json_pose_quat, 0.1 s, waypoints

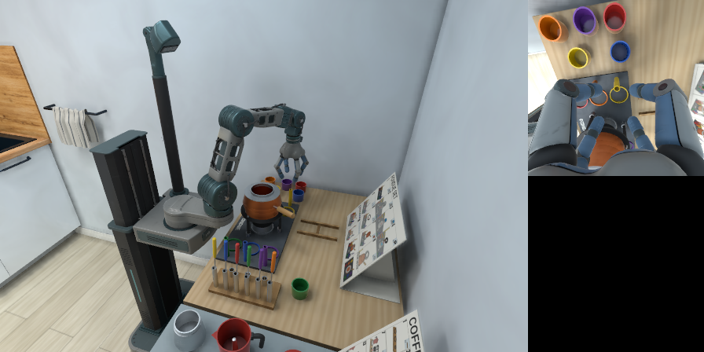R 434 326 1040, 0 0 -100, 59 -81 0, 68, tips 0 -44 158, 43 0 157, 0 43 157, -44 0 157. Base. Camera 656 -794 1671, -26 83 -49, 95 30 0
{"arm": {"position": [0.434, 0.326, 1.040], "rotation": [0.001, 0.950, 0.311, 0.001], "gripper": 0.068, "thumb": [0.000, -0.044, 0.158], "index": [0.043, 0.000, 0.157], "middle": [0.000, 0.043, 0.157], "ring": [-0.044, 0.000, 0.157]}, "base": [0.000, 0.000, 0.000]}

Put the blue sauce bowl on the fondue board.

{"arm": {"position": [0.442, 0.350, 1.027], "rotation": [0.002, 0.942, 0.334, 0.019], "thumb": [0.000, -0.043, 0.158], "index": [0.044, 0.000, 0.157], "middle": [0.000, 0.044, 0.157]}}
